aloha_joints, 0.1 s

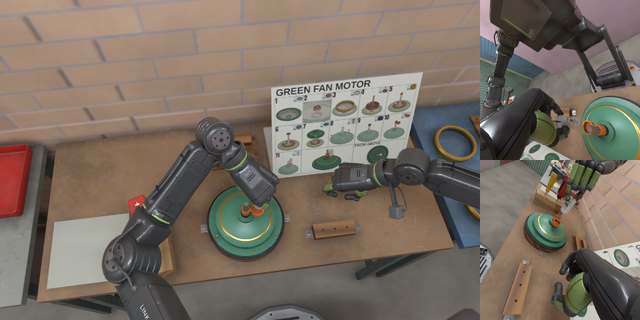R joints 78 54 -89 108 92 -49 -20, 448 -135 915, -1 0 -100, 35 94 0, 7, tips 18 31 106, 18 63 108, 7 43 74, -9 40 66, -21 39 60. L joints 68 30 -54 87 109 -101 -92, 439 87 1003, 12 -22 -97, 83 55 -2, 11, tips 15 -28 124, 15 -63 125, 7 -46 63, -10 -43 56, -22 -42 51. Torso joints 431. Base. Camera 139 171 1799, 45 -6 -89, -13 -99 0
[1.182, 0.525, -0.947, 1.524, 1.905, -1.763, -1.610, 0.12, 0.015, -0.028, 0.124, 0.015, -0.063, 0.125, 0.007, -0.046, 0.063, -0.010, -0.043, 0.056, -0.022, -0.042, 0.051, 1.353, 0.936, -1.545, 1.882, 1.612, -0.854, -0.346, 0.07, 0.018, 0.031, 0.106, 0.018, 0.063, 0.108, 0.007, 0.043, 0.074, -0.009, 0.040, 0.066, -0.021, 0.039, 0.060, 0.431, 0.000, 0.000, 0.000]

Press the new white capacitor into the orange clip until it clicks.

[1.159, 0.532, -0.942, 1.520, 1.896, -1.746, -1.643, 0.00, 0.019, -0.057, 0.114, 0.020, -0.037, 0.115, 0.007, -0.045, 0.063, -0.010, -0.043, 0.055, -0.022, -0.042, 0.051, 1.353, 0.936, -1.545, 1.882, 1.612, -0.854, -0.346, 0.07, 0.018, 0.031, 0.106, 0.018, 0.064, 0.108, 0.007, 0.043, 0.073, -0.010, 0.040, 0.065, -0.022, 0.039, 0.059, 0.431, 0.000, 0.000, 0.000]
